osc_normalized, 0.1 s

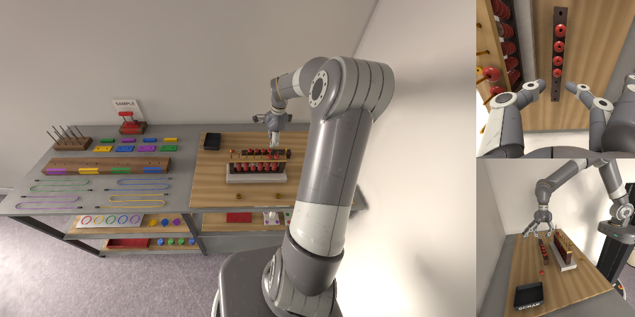R 641 -117 152, 6 -1 -100, 99 -14 6, 36, tips 0 -31 176, 30 123 158, 0 29 178, -30 124 157. Base. Camera 17 145 774, 65 -10 -76, -15 -99 0

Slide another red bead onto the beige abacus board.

[-0.060, 0.024, 0.117, 0.000, 0.000, 0.000, 0.52, 0.000, 0.000, 0.000, 0.000, 0.000, 0.000, 0.000, 0.000, 0.000, 0.000, 0.000, 0.000, 0.000, 0.000, 0.000]
